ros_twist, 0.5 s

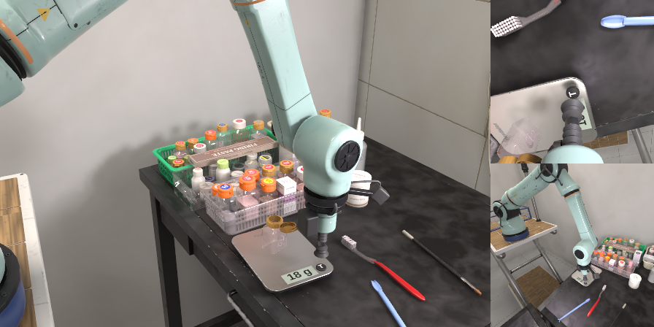R 783 56 48, 0 0 -100, -2 -100 0, 40. Camera 386 -504 570, 37 81 -46, 90 -43 -1

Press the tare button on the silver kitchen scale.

twist: {linear: {x: 0.001, y: -0.004, z: -0.057}, angular: {x: 0.00, y: 0.00, z: 0.00}}
gripper: {position: 0.040}
